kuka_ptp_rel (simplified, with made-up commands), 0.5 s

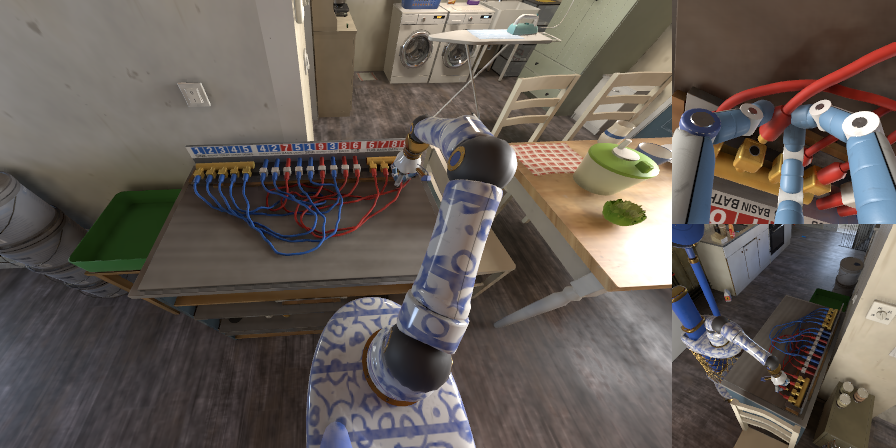R joints 29 44 22 75 -16 50 -94, 659 -147 58, 24 0 -97, 1 100 0, 11, tips 0 -17 145, 10 8 142, 1 10 140. Torso joints 495. Base. Head -4 53. Camera 14 146 651, 60 -4 -80, -7 -100 0

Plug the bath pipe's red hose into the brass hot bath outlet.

PTP_REL {A1 -3.21, A2 4.96, A3 -1.14, A4 -9.89, A5 -0.43, A6 4.24, A7 2.06}
GRIP(21.4)
